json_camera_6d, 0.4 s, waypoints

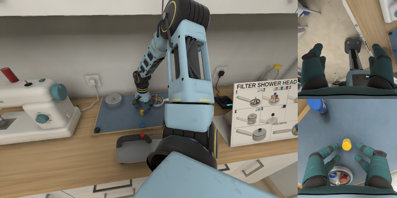R -34 58 700, 0 77 64, -90 -29 34, 37, tips 19 -27 131, 19 27 131, -19 27 131, -19 -27 131. L -483 87 53, 0 77 64, 44 -58 69, 112, tips 19 66 131, 19 -66 131, -19 -66 131, -19 66 131. Base. Head -64 40. Camera 532, 0 -77 -64
{"right": {"position": [-0.034, 0.058, 0.700], "rotation": [-0.446, 0.572, -0.689, -0.895, -0.288, 0.340], "gripper": 0.037, "thumb": [0.019, -0.027, 0.131], "index": [0.019, 0.027, 0.131], "middle": [-0.019, 0.027, 0.131], "ring": [-0.019, -0.027, 0.131]}, "left": {"position": [-0.483, 0.087, 0.053], "rotation": [-0.899, -0.281, 0.336, 0.438, -0.576, 0.690], "gripper": 0.112, "thumb": [0.019, 0.066, 0.131], "index": [0.019, -0.066, 0.131], "middle": [-0.019, -0.066, 0.131], "ring": [-0.019, 0.066, 0.131]}, "base": [0.000, 0.000, 0.000], "head": [-1.117, 0.695]}

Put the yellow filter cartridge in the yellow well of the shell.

{"right": {"position": [-0.033, 0.058, 0.700], "rotation": [-0.446, 0.572, -0.689, -0.895, -0.288, 0.340], "gripper": 0.022, "thumb": [0.019, -0.018, 0.131], "index": [0.019, 0.018, 0.130], "middle": [-0.019, 0.019, 0.131], "ring": [-0.019, -0.019, 0.131]}, "left": {"position": [-0.483, 0.087, 0.053], "rotation": [-0.899, -0.282, 0.335, 0.438, -0.577, 0.690], "gripper": 0.112, "thumb": [0.019, 0.066, 0.131], "index": [0.019, -0.066, 0.131], "middle": [-0.019, -0.066, 0.131], "ring": [-0.019, 0.066, 0.131]}, "base": [0.000, 0.000, 0.000], "head": [-1.115, 0.695]}
